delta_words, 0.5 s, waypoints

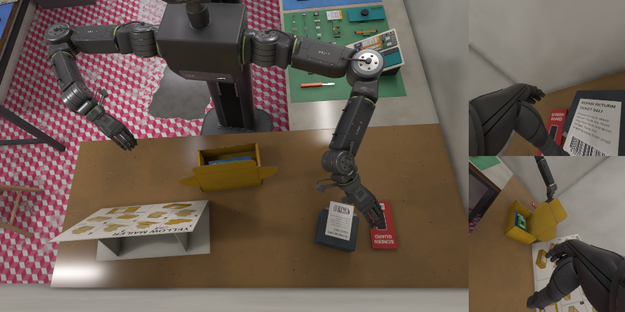R -473 890 439, 7 96 -28, 85 -20 -48, 72, tips 12 -3 104, 18 81 106, 3 82 105, -11 82 102, -23 82 89. L 282 954 182, 16 97 -21, -60 26 75, 81, tips 13 16 100, 17 -95 101, 4 -96 102, -11 -96 99, -24 -94 82. Base. Camera 1089, -10 92 38, 99 11 0

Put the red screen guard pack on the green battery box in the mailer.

R down 1 near 1 tipaway 0 open 1t500500500i500500500m500500500r500500500l500500500 L right 73 down 18 near 14 tipaway 2 ccw 35 tipleft 10t500500501m500500501r500500500l500500500 B500500500
